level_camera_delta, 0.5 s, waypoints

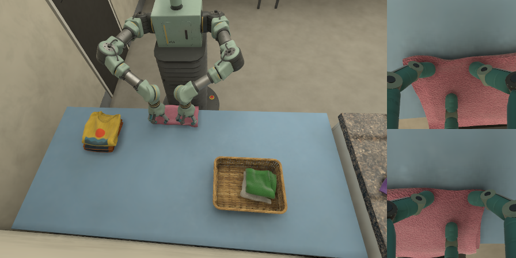R -264 1012 650, 0 100 -1, -82 0 57, 49, tips 0 -34 146, 28 16 146, -27 16 146. L -100 1011 637, 0 100 -1, -95 0 -32, 49, tips 0 34 147, 27 -16 147, -28 -16 147. Base. Camera 1835, -6 87 49, 100 7 0

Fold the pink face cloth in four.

R496467517484501501507t500497500i503502500m496502500 L507467516483495502484t500498498i497502497m506503497 B500500500
